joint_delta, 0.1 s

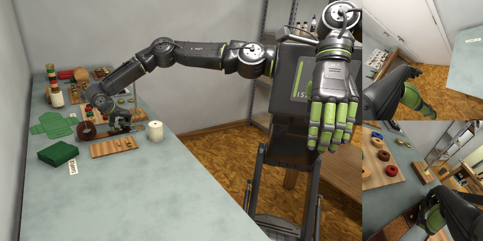R joints 53 94 -87 59 96 -97 158, 120 -712 868, -1 0 -100, -96 27 1, 5, tips 17 32 106, 18 61 108, 7 44 65, -10 40 58, -22 41 52. L joints 115 8 -86 103 79 -95 93, 421 -65 1149, 0 0 -100, -100 0 0, 96, tips 15 12 123, 21 -106 124, 4 -106 125, -13 -107 122, -28 -104 102. Torso joints 432. Base. Camera 941 -174 1400, -85 -28 -45, -32 95 1

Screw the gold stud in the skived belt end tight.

R498493499485518496516495t502515492i503484491m500500499r500501499l500500499 B500500500
